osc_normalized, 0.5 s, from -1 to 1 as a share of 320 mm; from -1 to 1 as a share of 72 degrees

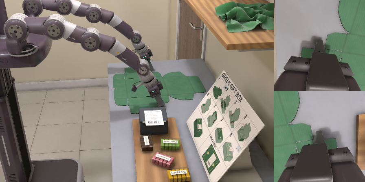R 694 -208 877, 41 -1 -91, 0 -100 1, 0. L 692 206 877, 40 0 -92, 1 -100 0, 0. Base. Camera 460 -1665 1768, 7 87 -49, 100 -9 -2

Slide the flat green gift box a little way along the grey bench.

[-0.167, -0.002, -0.003, 0.003, 0.065, 0.000, 1.00, -0.168, 0.002, -0.004, 0.001, 0.065, 0.001, 1.00, 0.000, 0.000, 0.000]
